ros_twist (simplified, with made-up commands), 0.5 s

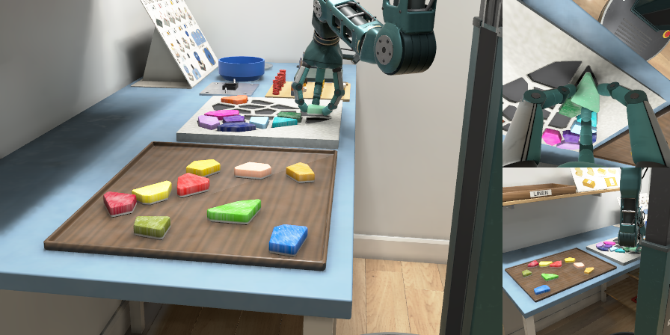R 230 -280 52, 12 7 -99, 4 100 7, 38, tips 0 -27 152, 25 14 153, -23 13 153. Base. Camera 262 1184 395, 8 -94 -32, -100 -8 0

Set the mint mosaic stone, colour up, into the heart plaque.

twist: {linear: {x: 0.000, y: 0.000, z: -0.026}, angular: {x: 0.00, y: 0.00, z: -0.01}}
gripper: {position: 0.023}
thumb: {thumb_x: 0.000, thumb_y: 0.000, thumb_z: 0.000}
index: {index_x: 0.002, index_y: 0.000, index_z: 0.000}
middle: {middle_x: 0.000, middle_y: 0.001, middle_z: 0.002}
cmd_vel: {linear: {x: 0.000, y: 0.000}, angular: {z: 0.000}}
